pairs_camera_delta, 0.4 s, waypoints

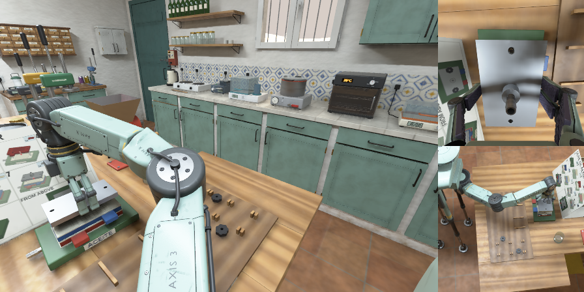R -383 148 577, 0 91 42, 75 28 -60, 100. Base. Camera 1368, 0 -90 -43

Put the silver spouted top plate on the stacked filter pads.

position x=+0 y=+7 z=+3 rotation rx=+0.0 ry=+0.0 rz=+0.1 grip=-10 | base forward=+0 left=+0 turn_left=+0.0
